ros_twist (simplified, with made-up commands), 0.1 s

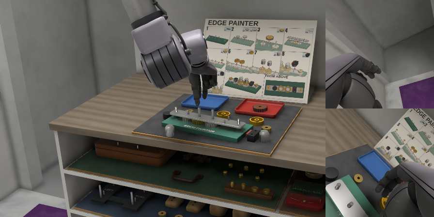R 385 -404 101, -1 -2 -100, 99 -16 -1, 45, tips 15 16 124, 23 77 125, 5 76 125, -11 40 65, -27 38 59. L 592 425 230, 0 0 -100, -100 0 0, 96, tips 15 12 123, 26 -105 124, 5 -106 125, -16 -106 122, -40 -102 103. Base. Camera -985 -478 599, 92 13 -36, 11 -99 -7

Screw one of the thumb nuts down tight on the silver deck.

right_twist: {linear: {x: 0.171, y: 0.083, z: -0.058}, angular: {x: 0.01, y: 0.05, z: 1.85}}
right_gripper: {position: 0.045}
right_thumb: {thumb_x: 0.000, thumb_y: 0.000, thumb_z: 0.000}
right_index: {index_x: 0.000, index_y: 0.000, index_z: 0.000}
right_middle: {middle_x: 0.000, middle_y: 0.000, middle_z: 0.000}
right_ring: {ring_x: 0.002, ring_y: -0.003, ring_z: 0.012}
right_little: {little_x: 0.000, little_y: 0.000, little_z: 0.000}
left_twist: {linear: {x: 0.000, y: 0.000, z: 0.000}, angular: {x: 0.00, y: 0.00, z: 0.00}}
left_gripper: {position: 0.096}
left_thumb: {thumb_x: 0.000, thumb_y: 0.000, thumb_z: 0.000}
left_index: {index_x: 0.000, index_y: 0.000, index_z: 0.000}
left_middle: {middle_x: 0.000, middle_y: 0.000, middle_z: 0.000}
left_ring: {ring_x: 0.000, ring_y: 0.000, ring_z: 0.000}
left_little: {little_x: 0.000, little_y: 0.000, little_z: 0.000}
cmd_vel: {linear: {x: 0.000, y: 0.000}, angular: {z: 0.00}}
